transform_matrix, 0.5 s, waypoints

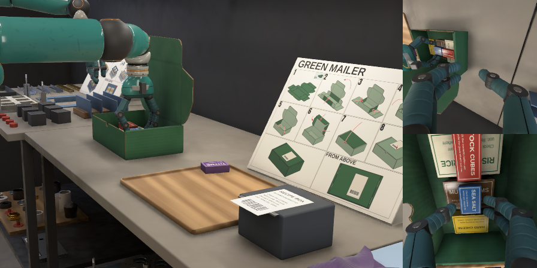R 538 3 54, 0 0 -100, 100 -4 0, 45, tips 0 -32 146, 12 30 147, -12 30 147. L 519 256 173, 5 -50 -86, 6 87 -50, 30, tips 0 24 146, 12 -23 147, -12 -23 147. Base. Camera -77 -1351 385, 51 83 -23, 86 -52 1
right matrix: 0.040 0.999 -0.003 0.538 0.999 -0.040 -0.001 0.003 -0.001 -0.003 -1.000 0.054; gripper: 0.045; thumb: 0.000 -0.032 0.146; index: 0.012 0.030 0.147; middle: -0.012 0.030 0.147
left matrix: -0.997 0.055 0.050 0.519 0.023 0.865 -0.501 0.256 -0.071 -0.498 -0.864 0.173; gripper: 0.030; thumb: 0.000 0.024 0.146; index: 0.012 -0.023 0.147; middle: -0.012 -0.023 0.147
base: 0.000 0.000 0.000

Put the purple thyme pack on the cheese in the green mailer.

right matrix: 0.098 0.995 -0.005 0.523 0.995 -0.098 -0.001 -0.090 -0.001 -0.005 -1.000 0.117; gripper: 0.057; thumb: 0.000 -0.038 0.146; index: 0.012 0.037 0.147; middle: -0.012 0.037 0.147
left matrix: -0.997 0.056 0.051 0.519 0.023 0.865 -0.501 0.256 -0.072 -0.498 -0.864 0.174
